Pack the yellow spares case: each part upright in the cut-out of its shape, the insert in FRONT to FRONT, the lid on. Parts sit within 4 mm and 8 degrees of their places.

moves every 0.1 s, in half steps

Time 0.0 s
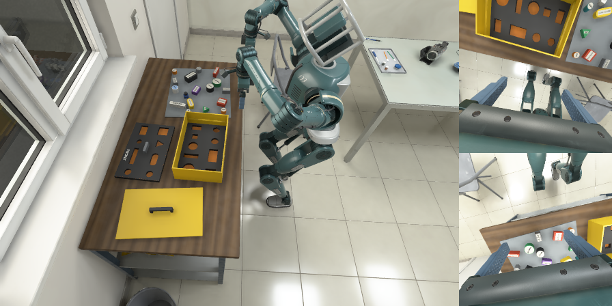C554 R532713555500600499494499400110e574671618 L520702465500600500506500600110e552658398

hold
B501501504
B505503514
B511507529
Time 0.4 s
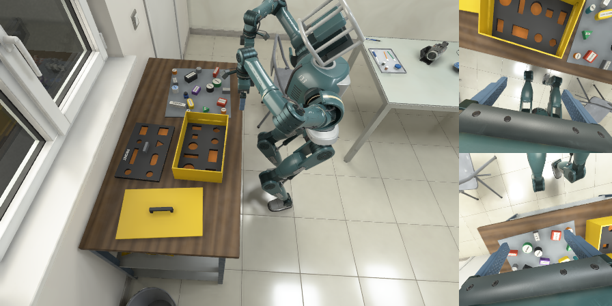C554 R530713552500600499496499400110e571671616 L520701462500600500503500600110e553658396

B516510543
B520514555
B523516563
B525517569
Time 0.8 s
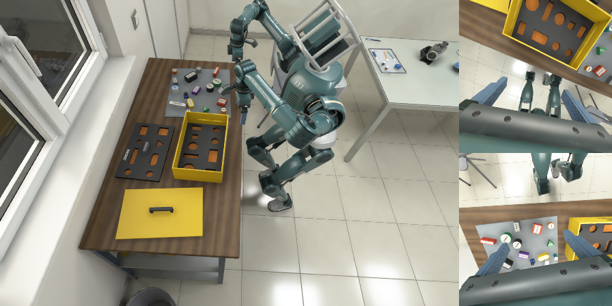C554 R512713530500600499513499401110e545671602 L518702440500600500486500599110e561658382

B526518574
B526519575
B525519572
B523517567
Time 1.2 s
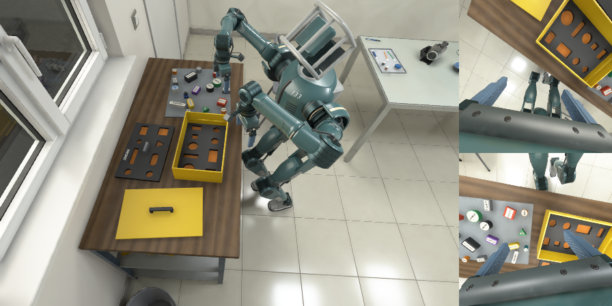C554 R496713498501600500535500406110e512671576 L521702411500600501465499594110e576658364

B521514559
B518512549
B513509536
B508505523
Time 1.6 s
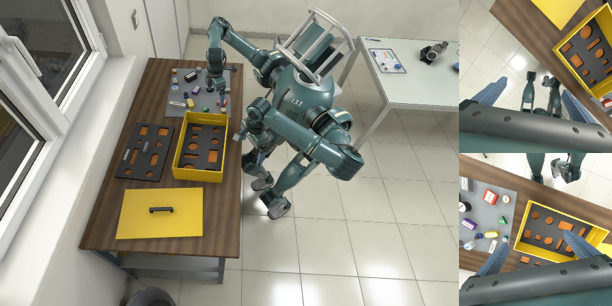C554 R490713477501600500547500412110e494671553 L527702394500600501452499588110e588658354

hold
hold
hold
hold
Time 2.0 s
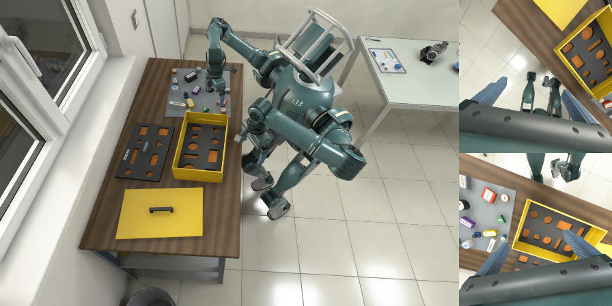C554 R490713477500600500548499412110e492671552 L527702394500600500452500588110e590658353

hold
hold
R498502504
R489508512500504500500 L507500495
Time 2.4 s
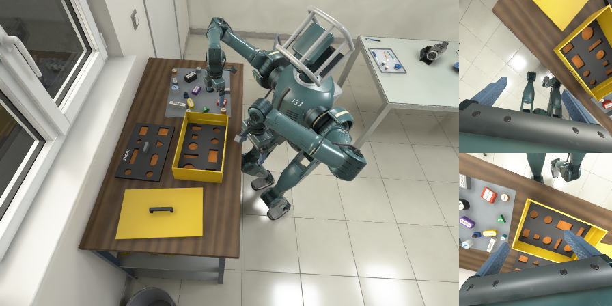C554 R490713477500600500547499412110e492671552 L527702393500600500452500588110e590658353

R479516527500508500500 L517500489
R464524547500514500500 L527500483
R452532561500518500500 L532500478
R445538570500520500500 L532500478
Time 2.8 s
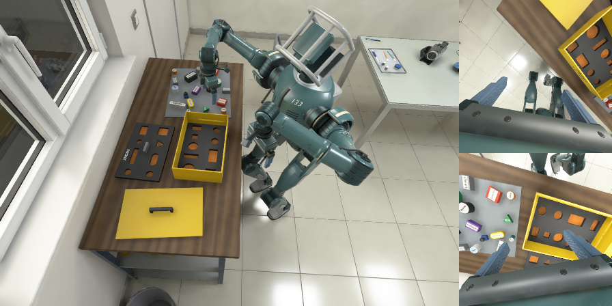C554 R481719488501600499537499407110e495677560 L533702389500600500452500588110e595660351

R439542577500522500460 L532500478
R437544582500524500460 L534500477
R438542580502524501460e531532544 L534500477
R436542579502524501460 L533500477
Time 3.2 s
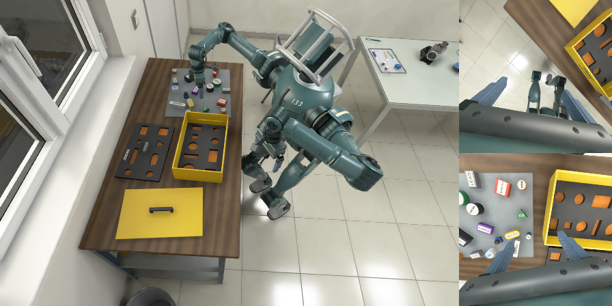C554 R468729506501600500520500402082e501686571 L540702384500600500452500588110e603663348

R436542579499524502465 L532500478
R436546579500524500500 L527500483
R436544579500524500500 L521500486
R436544579502524501500 L512502490
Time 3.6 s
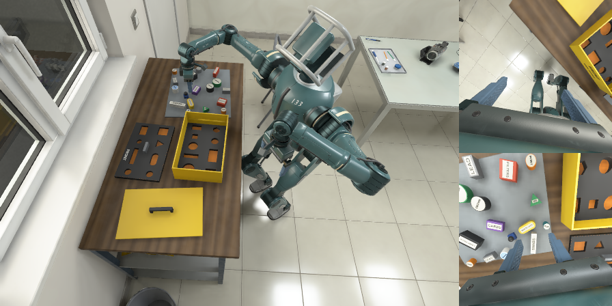C554 R454738523501600499503499400052e506692577 L545702381500600500452500588110e609666346

R435544581501524503500
R436544579499522502500
R436544579500522500500
R437546577500524500500
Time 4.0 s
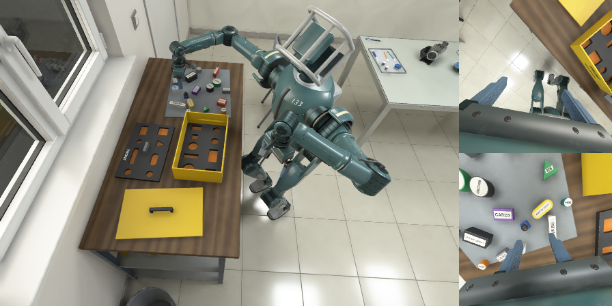C554 R441748541501600499485500401052e507694578 L546702380500600500452500588110e609667345

R438548576502524501500
R442548567501520503500e479496480
R450546557499516502500e477496479
R462542541499512502500e479498480 Le503494504
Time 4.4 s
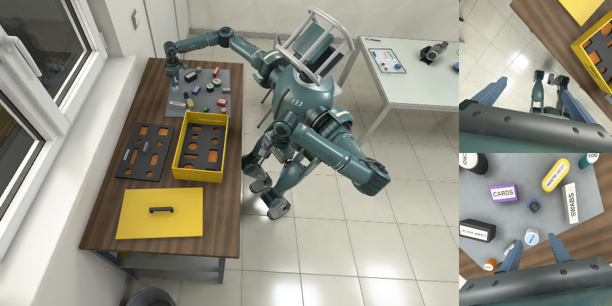C554 R430758556500600499471500404052e503694574 L545702380500600500452500588110e609667345

R476542528502510501500
R485536515
R494528503
R500516500
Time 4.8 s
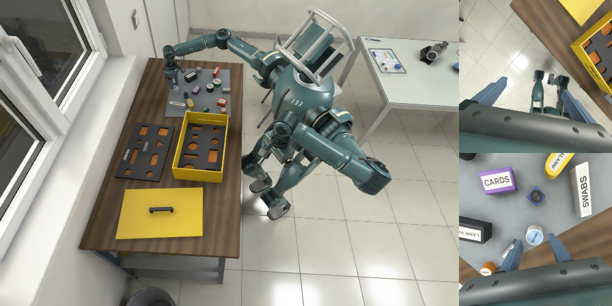C554 R427765559500600500468500405052e500695571 L545702380500600500452500588110e610666346

hold
hold
hold
R499512502
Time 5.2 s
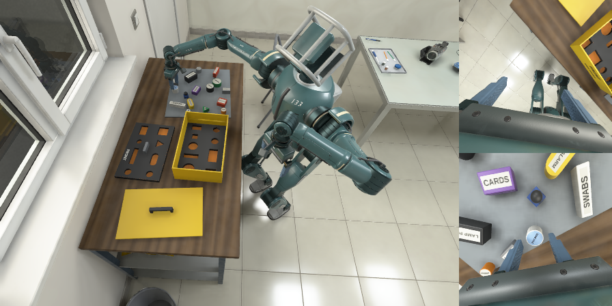C554 R427766559500600500468500405052e500695571 L545702380500600500452500588110e610666346

R498522504
R501528503
R500526500
R500520500
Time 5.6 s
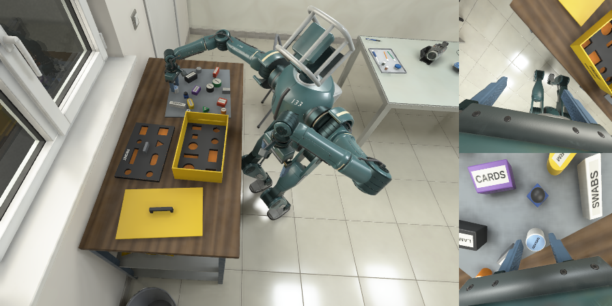C554 R427771559500600500468500405052e500696570 L545702380500600500452500588110e610666346

R498510499500500500495
R500506500
R500502500500500500495
hold
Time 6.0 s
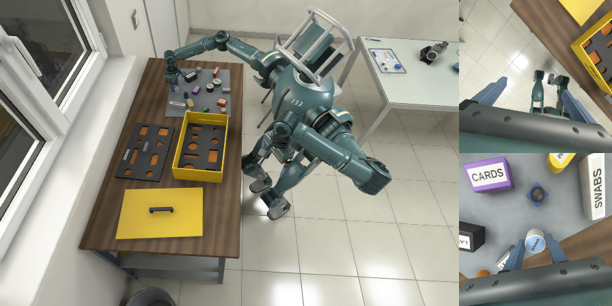C554 R427772559500600500468500405043e499697570 L545702380500600500452500588110e610666346

R500500500500500500495
hold
R500500500500500500495
R500498500
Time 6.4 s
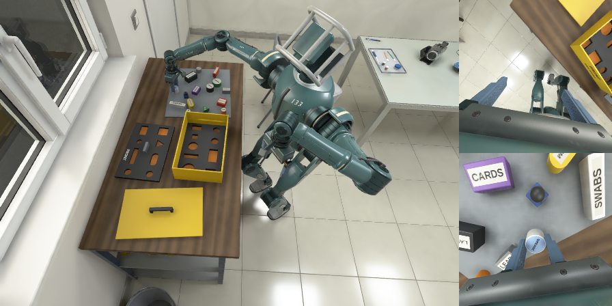C554 R427772559500600500468500405037e499697570 L545702380500600500452500588110e610666346

R500482500500500500495
R501464498
R507444490
R516432479
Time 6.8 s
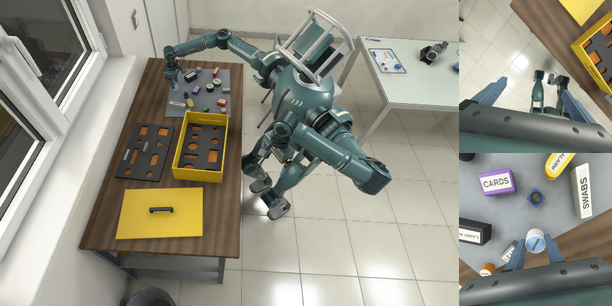C554 R428764558500600500468500405037e501695572 L545702380500600500452500588110e610666346

R528428460
R538432441
R548446426
R554460418
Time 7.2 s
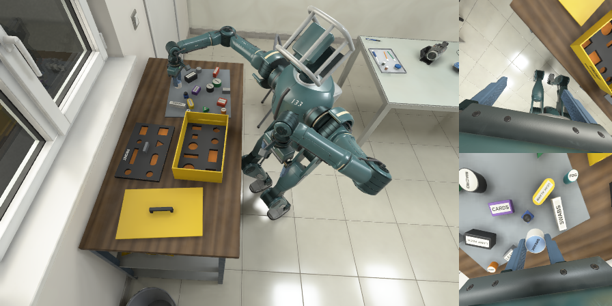C554 R437750544499600500468500405037e505694576 L545702380500600500452500588110e610666346

R557472413
R559480409
R559488409e495488493
R560492407
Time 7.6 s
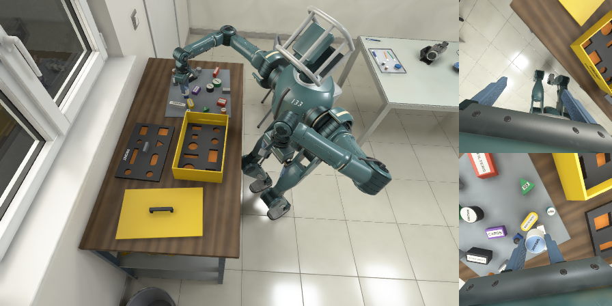C554 R449746525500600500468500405037e505693576 L545702380500600500452500588110e610666346

R559492409
R562496408
R559496409
R559494409
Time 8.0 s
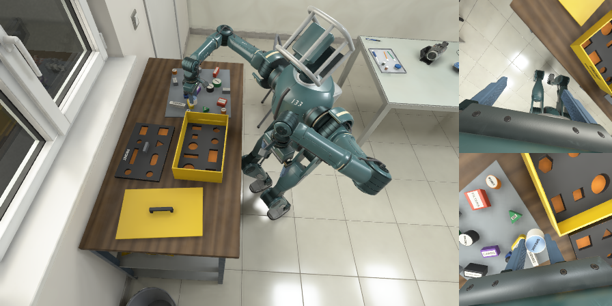C554 R462745504500600500468500405037e501690571 L545702380500600500452500588110e610666346

R559494409e465474455
R559494409e465468450
R559498409 L500500500
R556504410
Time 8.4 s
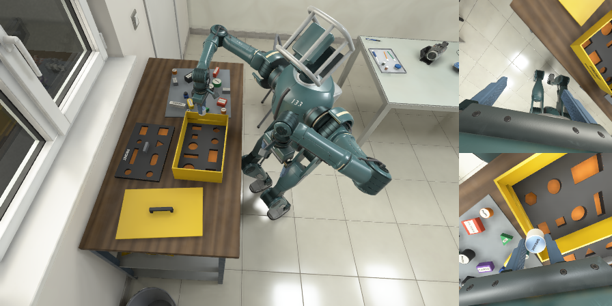C554 R474745484500600500468500405037e493684560 L545702380500600500452500588110e610666346

R555512412
R555520413
R550530422
R542542434e475500432
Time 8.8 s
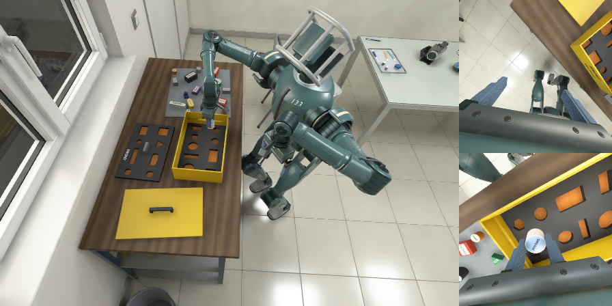C554 R486750466500600500468500405037e485682543 L545702380500600500452500588110e610666346

R530550452e481508445
R519556469e486516459
R510554485
R504546493
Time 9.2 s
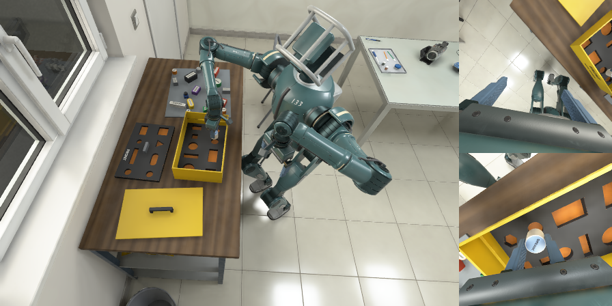C554 R489762460500600500468500405037e481685533 L545702380500600500452500588110e610666346

R501532498
R500520500
hold
hold
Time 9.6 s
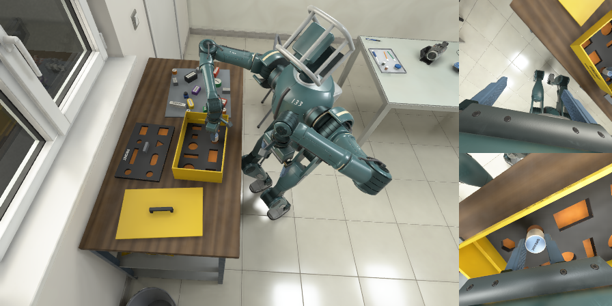C554 R489765460500600499468499405037e481687532 L545702380500600500452500588110e610666346

hold
hold
R500510500
R501522498
R503522499
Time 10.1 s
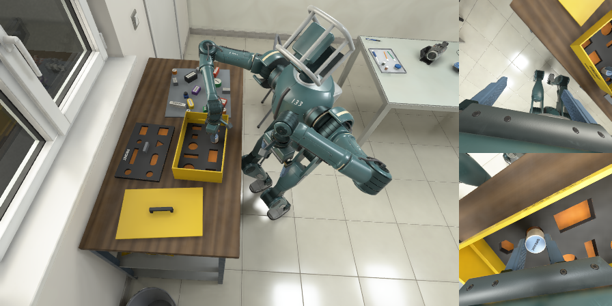C554 R490768460500600499468500405037e480688532 L545702380500600500452500588110e610666346

R502516501
R500516500
R500518500
R500516500
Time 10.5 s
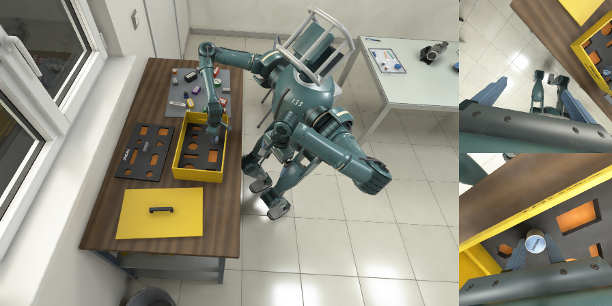C554 R490772460500600499468500405037e480690531 L545702380500600500452500588110e610666346

R500510500
R498504499
hold
R500500500
hold
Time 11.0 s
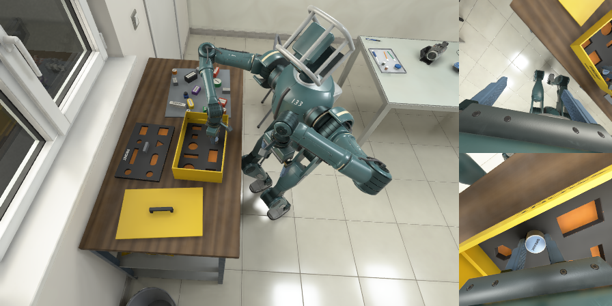C554 R490773460500600499468499405037e480691531 L545702380500600500452500588110e610666346

R500500500500500500510
R499500502500500500508
hold
R500500500
R500498500
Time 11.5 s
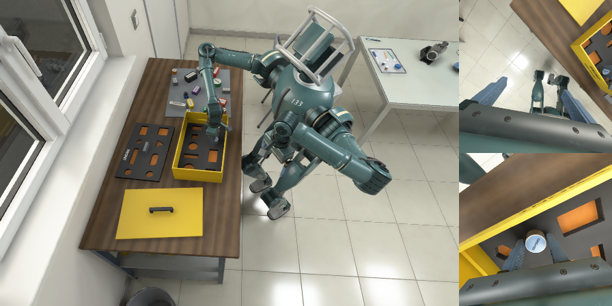C554 R490773460500600499468499405045e480691531 L545702380500600500452500588110e610666346

R500482500
R499464502
R496444507
R494434515e511464526
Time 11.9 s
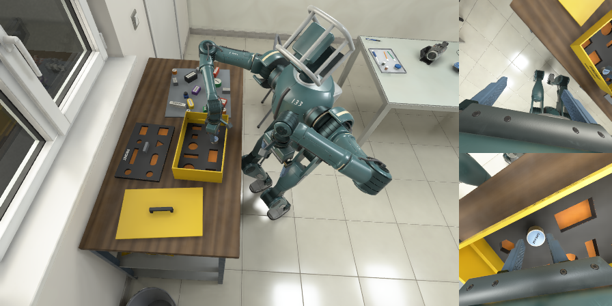C554 R489766461500600499468499405045e481688533 L545702380500600500452500588110e610666346

R488432527
R479438541
R469448558500498500500
R461462574500498500495
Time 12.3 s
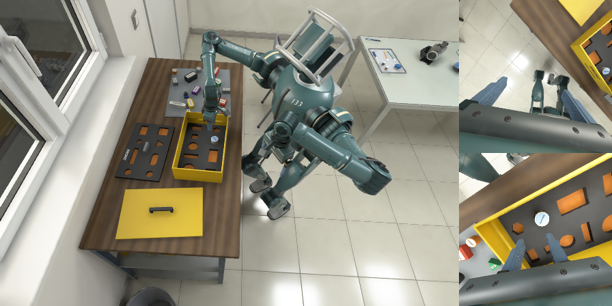C554 R485752470500600499469499405045e485683545 L545702380500600500452500588110e610666346

R455474585501498498500
R452486592501498498495
R449498593502498501496e544516575
R449504593
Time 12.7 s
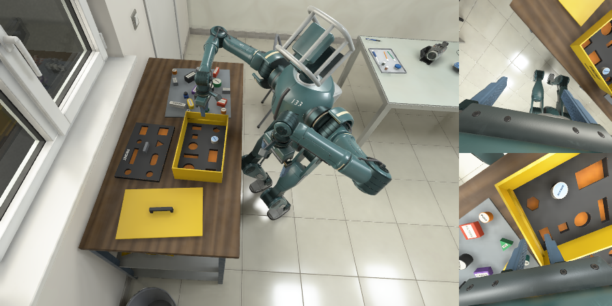C554 R475749489501600499470499405036e494686562 L545702380500600500452500588110e610666346

R449508593502498501500
R450512596
R450514596500498500500
R449514593
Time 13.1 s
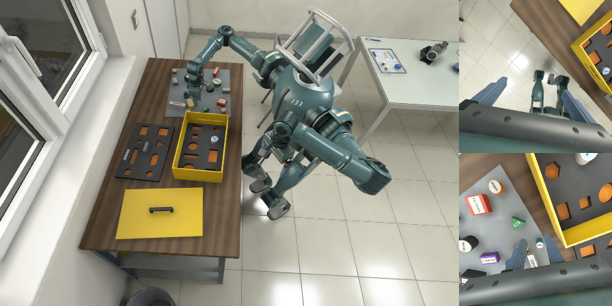C554 R464751510500600499471499404036e504693574 L545702380500600500452500588110e610666346

R449514593502498501500
R449514593502498501500
R450516591
R452520588500498500500
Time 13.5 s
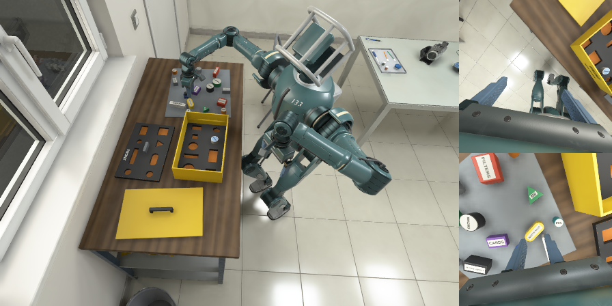C554 R453754530500600500472500404036e510696580 L545702380500600500452500588110e610666346

R457520577
R463522566
R472526549
R481532535
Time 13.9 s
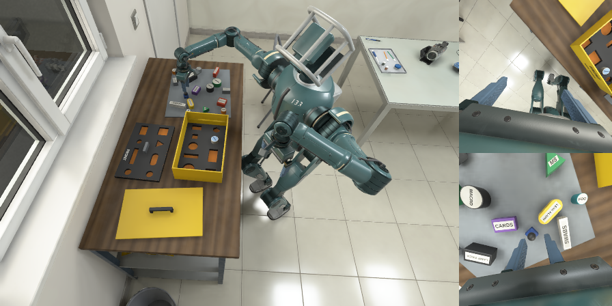C554 R446759545501600500473500404036e512697581 L545702380500600500452500588110e610666346

R490530519
R496526507
R498514499
hold
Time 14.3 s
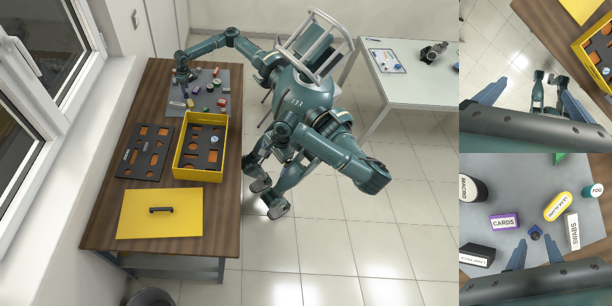C554 R444764547500600500473500404036e511698581 L545702380500600500452500588110e610666346

R501500498
hold
R500502500
R499514502502498501500
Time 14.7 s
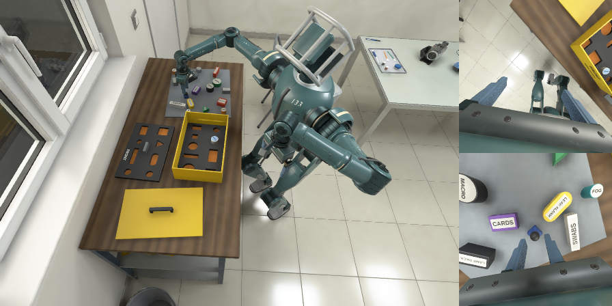C554 R444764547500600500473500404036e511698581 L545702380500600500452500588110e610666346

R499526502
R500532500
R500532500
R502524501
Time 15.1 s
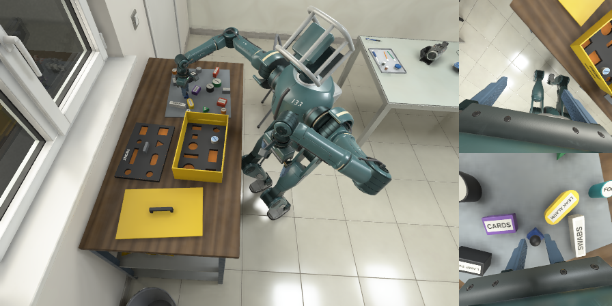C554 R444770547500600501474501403036e510698580 L545702380500600500452500588110e610666346

R500512500499500502494
R500506500
R500504500
R500502500500500500494
